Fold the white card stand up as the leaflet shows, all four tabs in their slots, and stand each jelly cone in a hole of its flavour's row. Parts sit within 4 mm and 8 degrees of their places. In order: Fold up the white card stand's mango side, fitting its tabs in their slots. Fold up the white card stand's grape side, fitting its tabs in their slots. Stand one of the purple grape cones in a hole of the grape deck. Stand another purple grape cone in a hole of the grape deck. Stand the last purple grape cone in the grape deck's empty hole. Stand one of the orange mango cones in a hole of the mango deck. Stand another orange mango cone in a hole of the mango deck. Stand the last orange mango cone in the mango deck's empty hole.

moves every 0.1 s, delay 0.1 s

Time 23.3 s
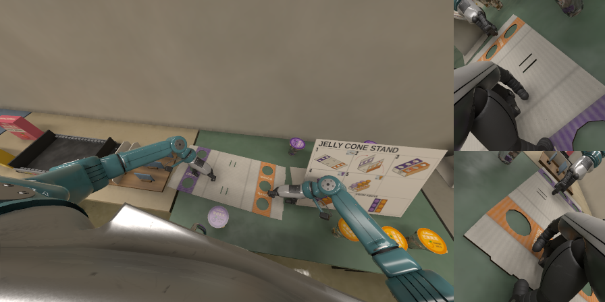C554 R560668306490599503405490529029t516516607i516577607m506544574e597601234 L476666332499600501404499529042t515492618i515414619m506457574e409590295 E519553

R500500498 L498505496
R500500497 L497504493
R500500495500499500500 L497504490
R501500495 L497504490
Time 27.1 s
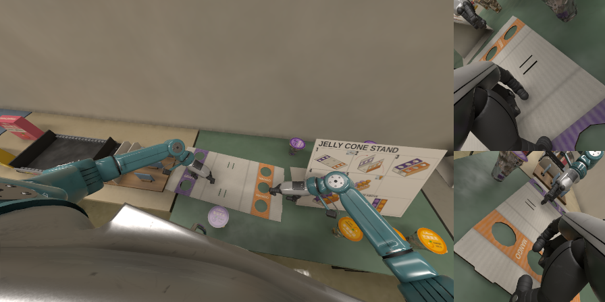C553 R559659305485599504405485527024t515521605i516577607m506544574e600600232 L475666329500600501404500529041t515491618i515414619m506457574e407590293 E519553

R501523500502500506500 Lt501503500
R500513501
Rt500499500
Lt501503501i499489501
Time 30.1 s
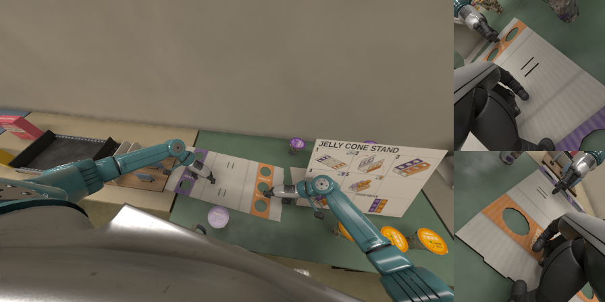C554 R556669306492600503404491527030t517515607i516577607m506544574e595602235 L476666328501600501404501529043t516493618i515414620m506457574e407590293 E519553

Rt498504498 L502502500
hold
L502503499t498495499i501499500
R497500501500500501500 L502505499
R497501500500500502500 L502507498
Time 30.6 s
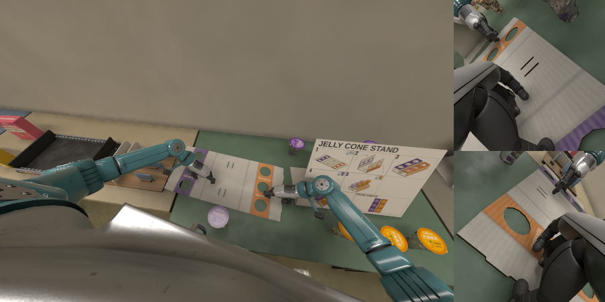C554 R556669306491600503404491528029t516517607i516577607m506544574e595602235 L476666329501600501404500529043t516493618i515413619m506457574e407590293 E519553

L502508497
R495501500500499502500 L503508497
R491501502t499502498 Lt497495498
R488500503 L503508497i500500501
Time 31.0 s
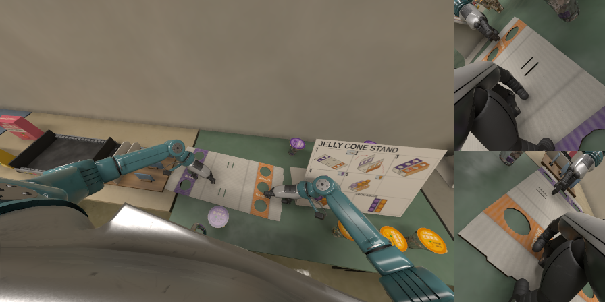C553 R556669306490599503404490527028t515517607i516577607m506544574e595602236 L476666329501600501404500529043t516493618i515414619m506457574e407591293 E519553

R486500503 L503508497t497494498
R486499503 L503508497i501499501
R487497503 Lt497493498i501499501
R487492502500499501500 Lt497492498
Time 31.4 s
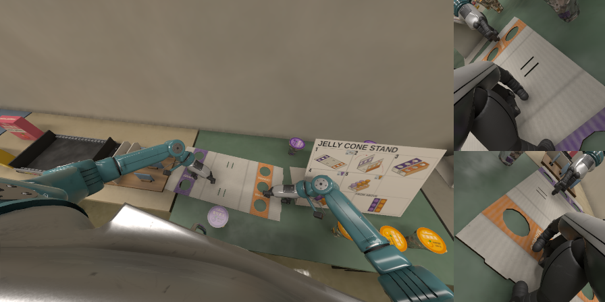C553 R555669307491600503404490528031t516514607i516577607m506544574e594602236 L476666329501600501404500529044t516494618i515415618m506457574e407591293 E519553

R487486502499499500500t500507497
R486481503499499500500t500508496 Lt497491498
R485479504499500499500 Li501499502
R482478504499500497500t499509494
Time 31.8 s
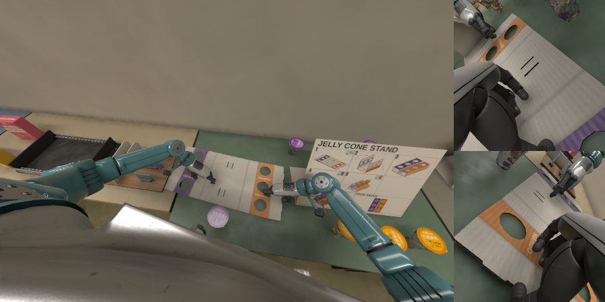C553 R554663307493600502404493527032t517513609i516577607m506544574e596601236 L476666329501600501404500528044t516494618i515414618m506457574e406590293 E519553

R479478504499499496500 Lt497491498
R476479505498499496500t498510493 Lt497490498
R474480505498499495500t498511493
R480486503t498510492 L502508497t496490497
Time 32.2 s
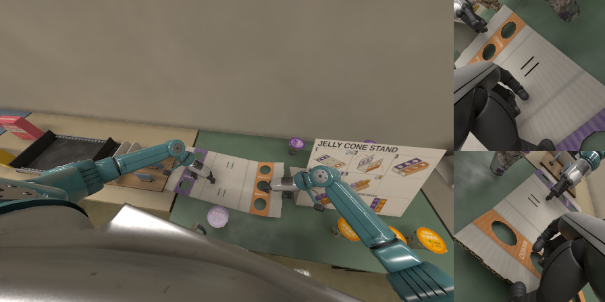C553 R551654308502600500404502528031t517514608i516577607m506544574e597599240 L475666329501600501404500528043t516494618i515414619m506457574e406591293 E519553

R494495500500499504500t498509493 Lt496490497
R510508496501499510500t498506495 L502508498
R520517493503500513500 L502508498t497490497
R521523494504500514500t498500498
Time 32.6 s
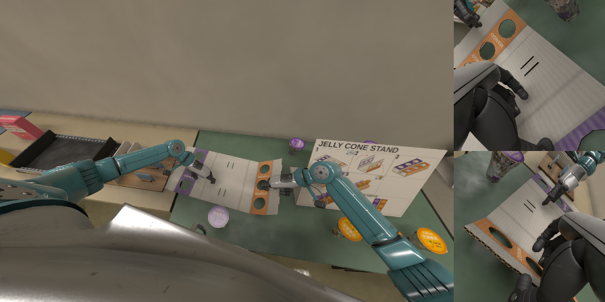C553 R551652308499600500404499527022t516524603i516577607m506544574e599599238 L476666329501600501404501528043t515492618i515413619m506457574e407590293 E519553

R514528496503500513500t499498499 L502508497
R507528499502500510500t499496500 Lt497493497i501503501
R502525500502500507500t500495500 Lt497494498i501505502
R499518500502500504500t500494501 Lt497495498
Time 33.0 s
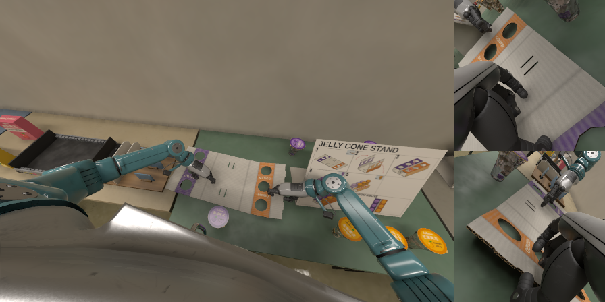C553 R557663306480598505406480527022t515523604i516577607m506544574e597602233 L476666329502600501404501528042t515490617i515410619m506457574e407590292 E519553

R498509501501500502500t500493501 Li501506501
Rt500493500 Li502506501
Rt500494500 Lt498495498i502507501
L501508498
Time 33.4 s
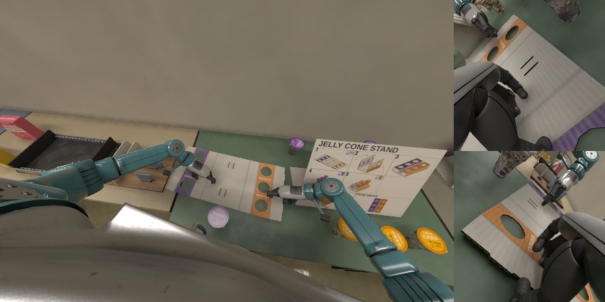C553 R557667306478597506406477526028t515517606i516577607m506544574e596602234 L476666329502600501404502528042t515491617i515411619m506457574e407591292 E519553

R501500500 Lt498495499i502508501
R504500499499500499500t501499500 Lt498496499
R506501499499501497500t501500500 Li502509501
R503503500499501496500t501501500
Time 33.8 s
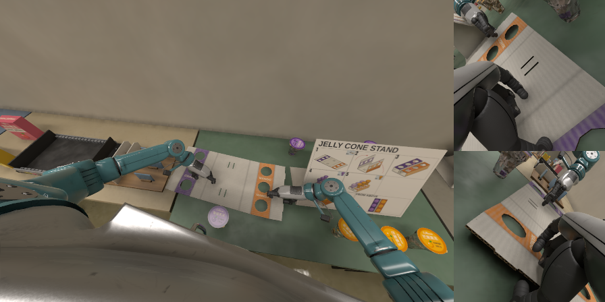C553 R557667305478597506406477526030t515516607i516577607m506544574e596602233 L476666329502600501404502528042t515491618i515412619m506457574e407591293 E519553

R500506501499500496500 Li502509500
R499505501499500497500 Lt498496499i502509500
Li502510500
Ri500500501
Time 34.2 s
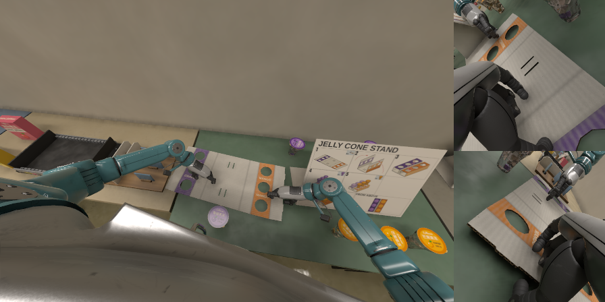C553 R558668305483599505405483527029t516516607i516577607m506544574e596602234 L476666329502600501404501528042t515492618i515413619m506457574e407591293 E519553

hold
hold
hold
hold
R500501500i500501501 Li501509501
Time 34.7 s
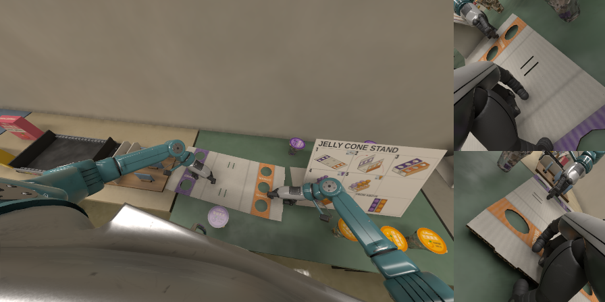C553 R558668305484599505405483527029t516516607i516577608m506544574e596602234 L476666329501600501404501529041t515492618i516414618m506457574e407591293 E519553

hold
Lt499496499
Ri499501500
Lt499496499i501508500
hold
R499501501500500501500
R497501502500500502500
R495501502501500504500 Li501507501
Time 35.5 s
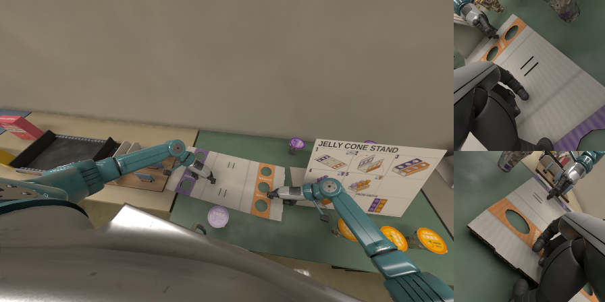C553 R558668305483598505405482527029t516516607i516578608m506544574e596602233 L476666329501600501404501529041t515492618i515415619m506457574e407591293 E519553

R494499503502500505500
R493498503501500505500i500500499
R492496503
R493494502500500498500i500499500 Li500506500
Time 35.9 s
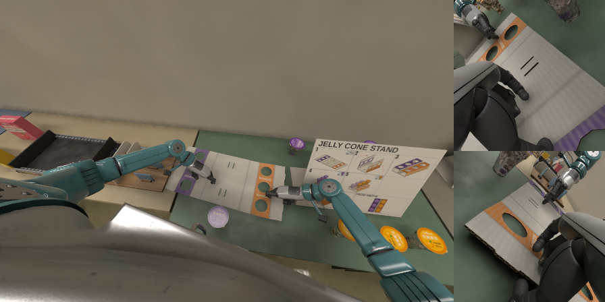C553 R555668306476597506407476527029t516516607i516578607m506544574e594603234 L476666328502600501404501529041t515492618i515415619m506457574e407591293 E519553

R495494502499500494500
R497496502498500492500 Lt499497499
R498497502497500491500 Lt500497499i501506501
R499499501497500492500
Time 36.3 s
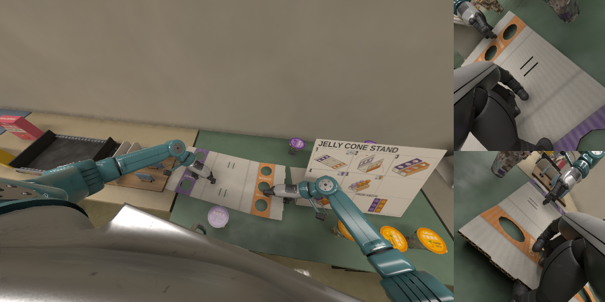C553 R553665306485599505405484527029t516516607i516577608m506544574e595602235 L476666328501600501404501529042t514492618i515415618m506457574e407591293 E519553

hold
Li501505501
hold
hold
R500500501499500496500
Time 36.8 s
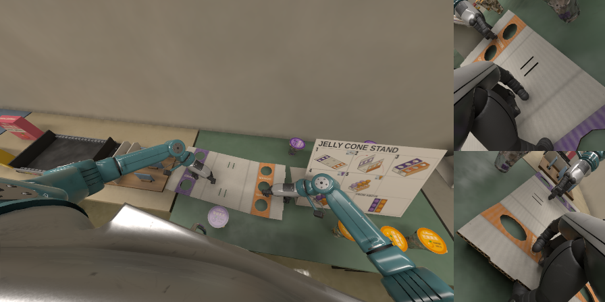C553 R553665306490599502404490528029t516516607i516577608m506544574e595602235 L476666328502600501404501529042t515492617i515415619m506457574e407591293 E519553

R499500501498500492500 Lt500496500
R498500501497500489500 Li500504501
R498500500496500486500t499500499
R498500500495500485500
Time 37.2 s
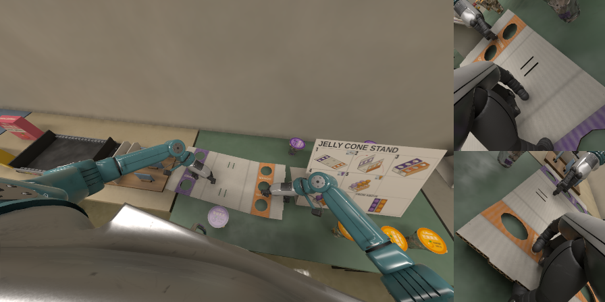C553 R553665306502600499404502528029t516516607i516577607m506544574e595601238 L476666329501600501404501529042t515492618i515415619m506457574e407591293 E519553

R498501500495500484500
R499501500495500484500i500501501
R499502500495500483500
R499502500494500482500i499501503 Li501503501
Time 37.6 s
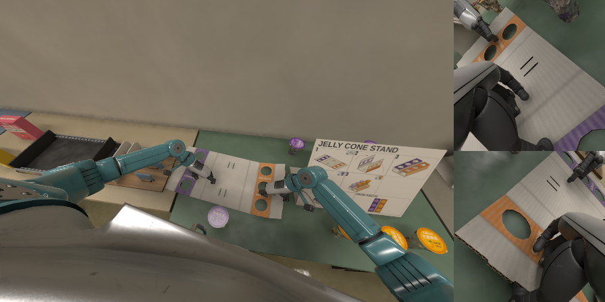C553 R553664307523597493407523528029t516516607i516577605m506544574e593600243 L476666329501600501404501529041t515492618i515415619m506457574e407591293 E519553

R499502500494499482500
R499502500494499482500t499501499 Lt501497499
R498503500495500483500t500503499i500499502m500500499 Li500503501
R492505502495500485500t500505499i500498502m500500497
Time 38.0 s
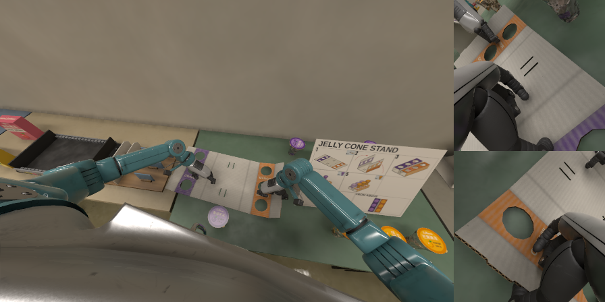C553 R553663307543589488414545525029t516515608i517575605m506544574e588598250 L476666329501600501404501529041t515492618i515415619m506457574e407591293 E519553

R486506504496500488500
R479506505498500495500i499502502m500500497
R474506506500499502500i499504502m500500497 Li500502501
R472507507501499508500t500504498i499506503m500500497 Lt501497500
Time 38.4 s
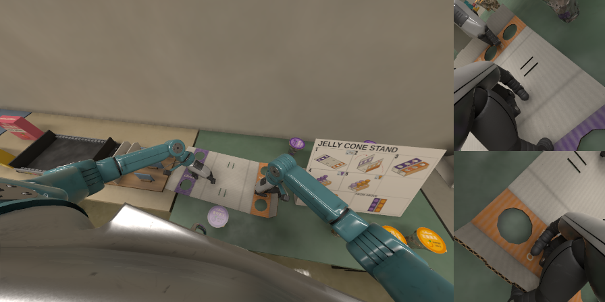C553 R548663308552584485419554524026t517515609i517569605m506544570e581598255 L476666329501600501404501529042t515492618i515415619m506457574e407591293 E519553

R471507507503500512500m500500499
R474506505504500515500t498502498i499504501m500500505
R480505504504499516500t498503497m500500506 Li500501501
R487500502504499517500t497505496 Li500500501
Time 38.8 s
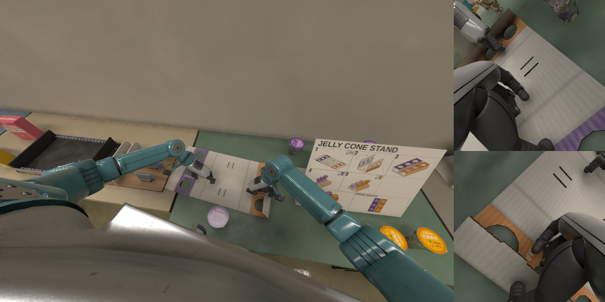C553 R540665311537592489412538526033t517511610i516576608m506543572e580600252 L476666329501600501404500529042t515493618i515416619m506457574e407591293 E519553

R496496500505500517500t498507495 Lt501495499i500499502
R505493498505500517500t498506496
R511492497504500516500 Li500499501
R513492497504500516500 Li500498501
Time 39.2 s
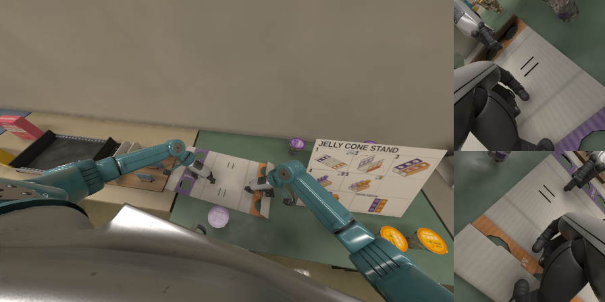C553 R540663310515599496405516528027t515518606i516577608m506544574e587602245 L476666329501600501404501529042t515493618i515416619m506457574e407590293 E519553

R514493497505500517500t499498500i499502501 Lt501495498
R514498497505500518500t499495502i499504503
R514504497505500519500t500494503
R512511497505500517500t500495503 Li499498501
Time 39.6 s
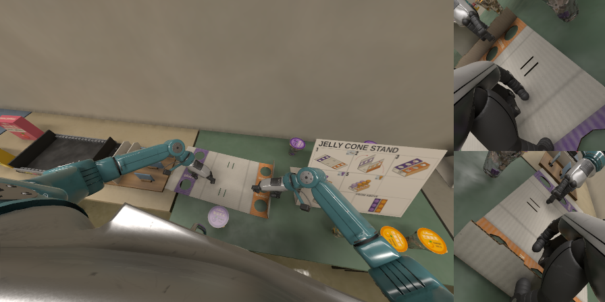C553 R544661309494600501404494528029t515517606i516579609m506544574e592602239 L476666329501600501404501529042t515492618i516415619m506457574e407590293 E519553

R508514498504500513500t500497503
R498513501t500499502
R488510504500500500500t500499503i500502503
R485504505499500496500
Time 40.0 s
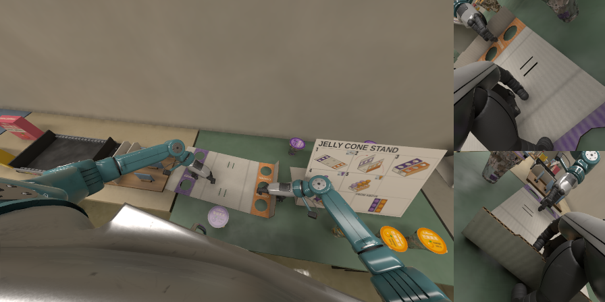C553 R545666309476597506407475527035t515512610i515581611m506544574e590604236 L476666329502600501404501529041t515492617i515414619m506457574e407591293 E519553

R486498505498500492500i500501502 Lt501497500
R487496504496500488500t500501501
R489495504495500485500
R492496503495500484500
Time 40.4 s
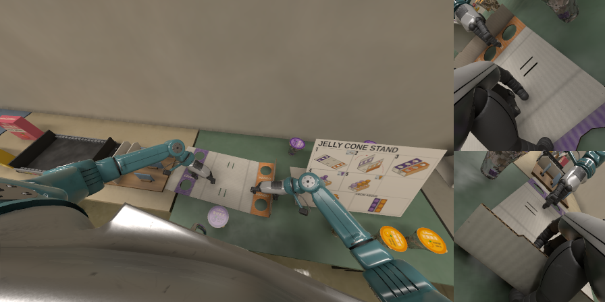C553 R540665310489599503405489528038t515510613i515583614m506544574e589603240 L476666329501600501404501529041t515492618i515414619m506457574e407591293 E519553

R493498503496500484500
R494499502495500484500t500503500
R495500502495500484500
R495500502495500484500t500503499 Lt500497500
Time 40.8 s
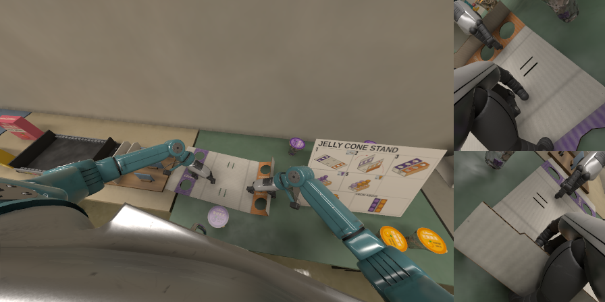C553 R539665310509600497404509528038t515510613i515583614m506544574e587602245 L476666329501600501404501529041t515492618i515415619m506457574e407591293 E519553

R495499502495500484500t500503499
R494498503495500484500
R492497503495500483500t499502502i500502503
R487492504495500483500 Lt501498499i501498501
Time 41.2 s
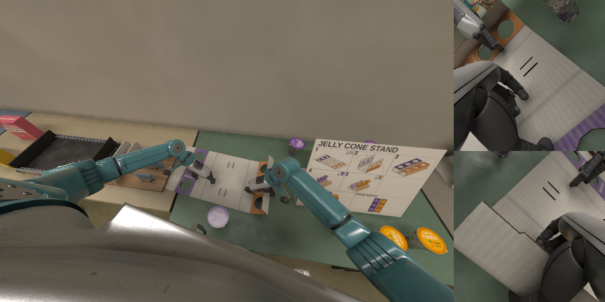C553 R539664311533594490410535526037t516511613i515582613m506544574e580599254 L476666329501600501404501529041t515492618i515415619m506457574e407591293 E519553

R482489506496500484500t499501503i500505505
R480493506497500488500t500501505i500508506
R480499506498500491500t500503504e475490518 Li500497502
R480503505498500494500t500506504i501506505e479489517 Lt500498500
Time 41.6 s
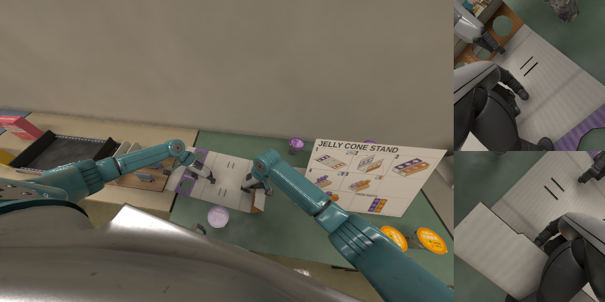C553 R534660312550585485418552524046t515503617i515586620m506544574e571596261 L476666329501600501404501529042t516492617i515414618m506457574e407591293 E519553

R483503505t499510502i500507504e486490514
R499496500500500503500t498510504i500510504e509497502
R516486495502500507500t499509504
R525478494503500510500t502505504i500509501
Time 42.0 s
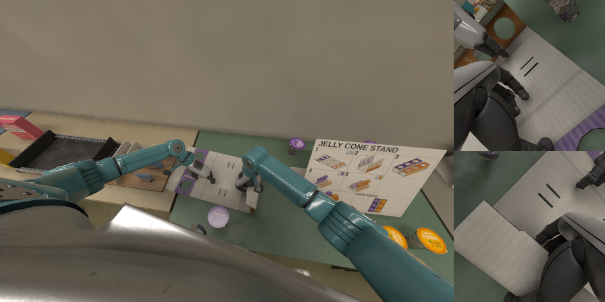C553 R531658313550585485418552524045t514508621i515592626m506544574e575594262 L476666329502600501404502529041t515492618i515415619m506457574e407591293 E519553

R523472494503500512500t503501502i500501500
R518467495503500514500t504498501i500498499
R515466496504500515500t501492500i500499499
R516471497504500516500t499490500 Li499496501
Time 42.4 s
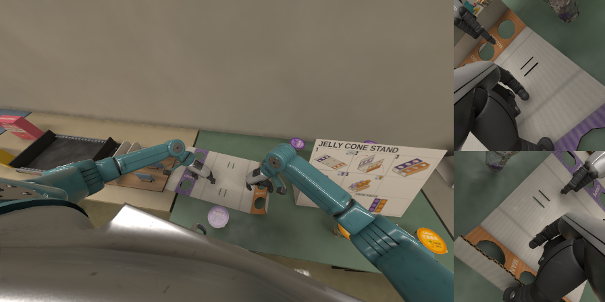C553 R539646310534594490410535526045t517509624i515594626m506544574e590594255 L476666329502600501404501529041t515492618i515415619m506457574e407591293 E519553

R519479496504500516500t498491500 Lt499499499
R523485494504500516500
R527489493504500515500t499497500
R531493492504500515500t500497500i500503500 Li500496500
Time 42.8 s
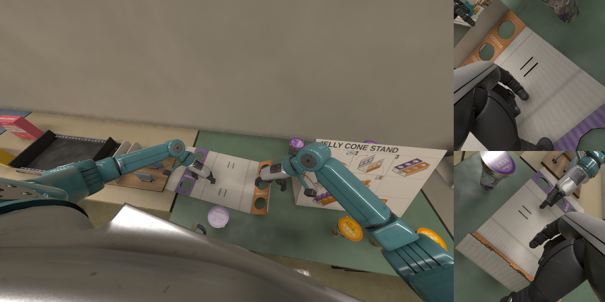C553 R546638308511599497405512528055t515499624i515595625m506544574e602594244 L476666328502600501404502529042t515492617i515415619m506457574e407591293 E519553

R534499491504500515500t500497500 Lt500499500
R536510490504500515500
R535521491504500515500 Li500496501
R526528493503500512500 Lt500499501
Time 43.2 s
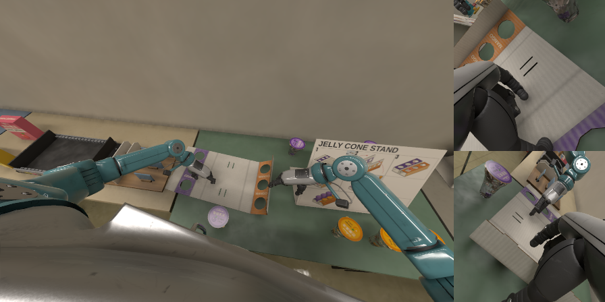C553 R559639304489599503405489528060t515496624i515598625m506544574e609593231 L476666329501600501404501529042t515492617i515414618m506457574e407591293 E519553

R516530496502500509500
R509528498502500507500
R506524499501500505500
R502515500 Li500496502
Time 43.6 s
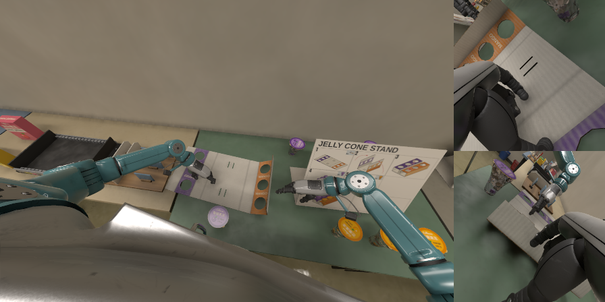C553 R565650303476597507407475527060t515496624i515598625m506544574e606597228 L476666329501600501404501529042t515492618i515414618m506457574e407591293 E519553

R501506501500500500500
hold
Lt500499500
Li500495501
hold
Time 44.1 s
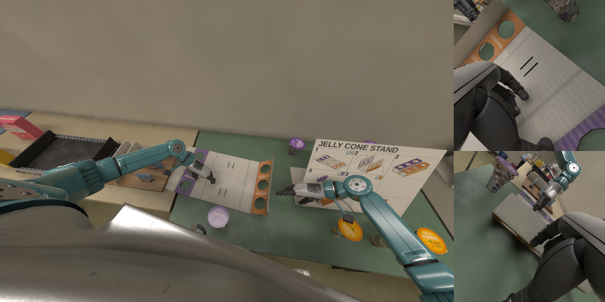C553 R566653303475597507407474527060t515496624i515598625m506544574e606597228 L476666329501600501404501529041t515492618i515414619m506457574e407591293 E519553

hold
R500499501
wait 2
Li500495501
Lt500500499
hold
R499505502
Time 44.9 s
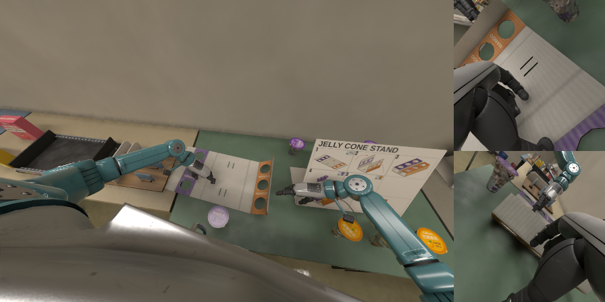C553 R566653303475597507407474527060t515496624i515598625m506544574e606597228 L476666329502600501404501529042t515492617i515414619m506457574e407591293 E519553

R498514502 Li500494501
R495519503 Lt499500501
R493517504500500501500
R489511505 Lt500500501
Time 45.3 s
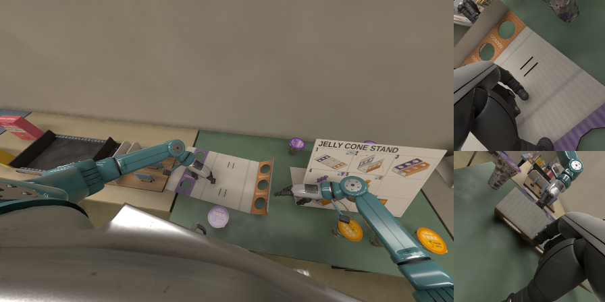C553 R564658303475597507407474527060t515496624i515598625m506544574e602599230 L476666329502600501404501529042t515492617i515414619m506457574e407591293 E519553

R484505506501499501500
R481500506501500504500
R482497506502500508500
R482496506503500512500
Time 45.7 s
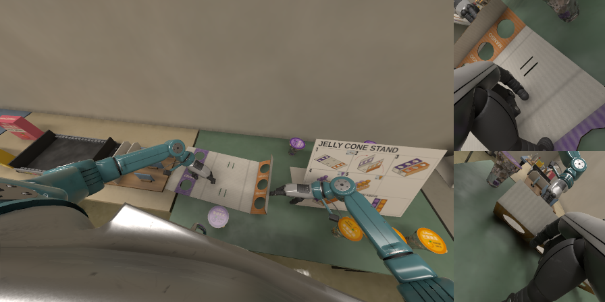C553 R559660305472596508408471526059t515496624i515597626m506544574e600600232 L476666329501600501404501529041t515492618i515414619m506457574e407591293 E519553

R482495506504500515500
R479493506505500515500i499502500 Lt499501500
R476492507504500514500
R472492508503500510500i499504499
